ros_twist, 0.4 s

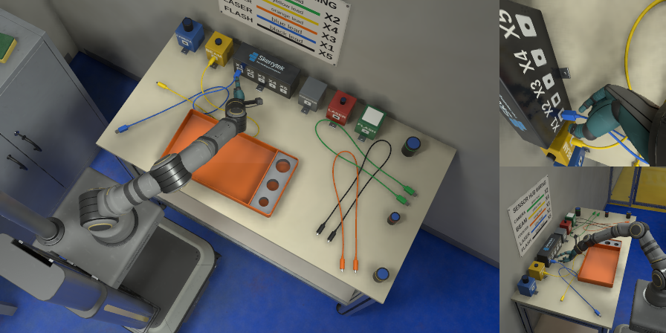R 655 -96 57, 82 57 -1, 0 -1 -100, 15, tips 13 20 104, 13 59 105, 5 36 62. Base. Camera -44 -604 1619, 28 20 -94, 50 -87 -3

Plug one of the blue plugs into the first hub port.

twist: {linear: {x: 0.037, y: 0.031, z: -0.024}, angular: {x: 0.00, y: 0.00, z: -0.08}}
gripper: {position: 0.015}
thumb: {thumb_x: 0.000, thumb_y: 0.000, thumb_z: 0.000}
index: {index_x: 0.000, index_y: 0.000, index_z: 0.000}
middle: {middle_x: 0.000, middle_y: 0.000, middle_z: 0.000}
cmd_vel: {linear: {x: 0.000, y: 0.000}, angular: {z: 0.000}}
